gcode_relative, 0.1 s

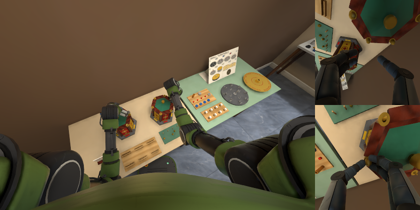R 602 -167 1011, 2 9 -100, -17 98 9, 6, tips 0 -13 145, 12 11 146, -12 10 146. L 479 220 1099, 32 -27 -91, 64 77 0, 46, tips 0 32 146, 12 -31 146, -12 -31 147. Base. Head -3 60. Camera 100 -3 1823, 50 -3 -87, -5 -100 0

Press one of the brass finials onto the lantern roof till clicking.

T1 G91 G1 X0.0 Y-0.3 Z0.4 A0.0 B0.0 C0.0 S9.1
T1 M100 (thumb) 0.0 -1.3 0.2
T1 M100 (index) 0.0 2.2 0.1
T1 M100 (middle) 0.0 2.2 0.1
T2 G91 G1 X0.0 Y0.0 Z0.0 A0.0 B0.0 C0.0 S46.3
